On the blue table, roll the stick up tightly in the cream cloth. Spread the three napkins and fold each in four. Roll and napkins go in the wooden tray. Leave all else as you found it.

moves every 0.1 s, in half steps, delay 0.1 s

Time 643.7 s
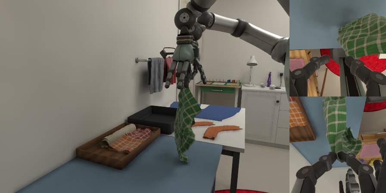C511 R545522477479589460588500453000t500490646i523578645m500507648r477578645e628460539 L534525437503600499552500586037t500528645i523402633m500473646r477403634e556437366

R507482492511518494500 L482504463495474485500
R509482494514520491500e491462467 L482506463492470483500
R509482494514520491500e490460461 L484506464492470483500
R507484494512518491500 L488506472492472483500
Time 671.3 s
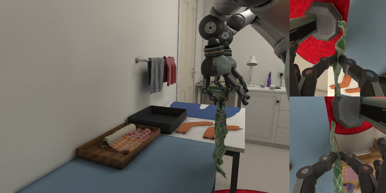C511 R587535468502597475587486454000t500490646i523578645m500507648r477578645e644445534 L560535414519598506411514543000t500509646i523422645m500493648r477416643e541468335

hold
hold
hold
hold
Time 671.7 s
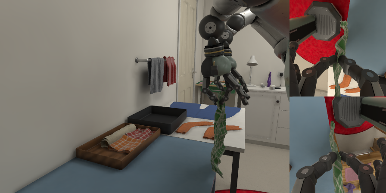C511 R587535468502597475587486454000t500490646i523578645m500507648r477578645e644445534 L560535414519598506411514543000t500509646i523422645m500493648r477416643e541468335

hold
hold
hold
R513510495500500498500e501496496 L513508493500502498500e505492495
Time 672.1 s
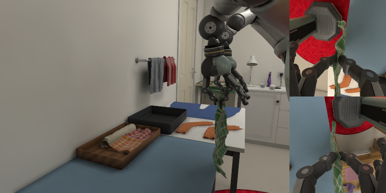C511 R587535468502597475587486454000t500490646i523578645m500507648r477578645e644445534 L560535414519598506411514543000t500509646i523422645m500493648r477416643e541468335

R525520491501500494500 L524518487499502496500e510490490
R530534488500498492500 L527534484497500495500e510488490
R530550488500498490500 L527550484496500491500e507492496
R521562492498500490500 L520562490496500491500e500498502
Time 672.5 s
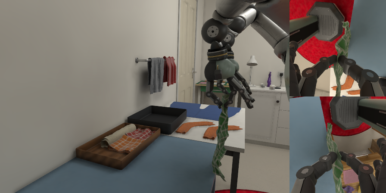C511 R592541466507597475587482454000t500490646i523578645m500507648r477578645e640446534 L564540411522597504412518544000t500509646i523422645m500493648r477416643e543466333

R511566496496500493500 L511566496497500495500e490512508
R504568499 L504568499497500497500e483524514
R500568502498500498500 L500568500499500496500e483528514
R491564506500500498500 L491564504
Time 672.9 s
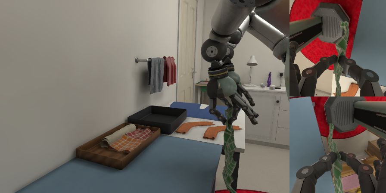C511 R594555466512596474586477455000t500490646i523578645m500507648r477578645e631453535 L566555410527596502413524543000t500509646i523422645m500493648r477416643e540471336

R482562510 L482562510500500500500
R474558512 L472558514
R468556515 L469556517
R465552518500500502500 L467554517500500502500
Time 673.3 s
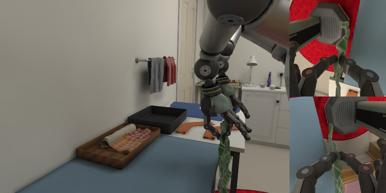C511 R589568468513596474586476454000t500490646i523578645m500507648r477578645e622460535 L561568412528596502413525543000t500509646i523422645m500493648r477416643e536477341

R465550518501500504500e473544508 L465550518501500504500
R463548520501500504500e475546507 L463548518
R459546521501500504500e476538501 L459546521503500503500
R456544522e478542503 L457544521503500503500
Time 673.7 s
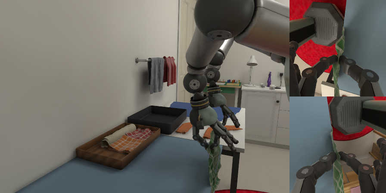C511 R581579472512596474586477455000t500490646i523578645m500507648r477578645e616470536 L553579417527596502413523543000t500509646i523422645m500493648r477416643e533482347

R454542522503500503500e478544503 L454542522
R454538522e479530496 L454538524501498504500
R454534522501500504500 L454534524
R452532524 L452532522503500503500
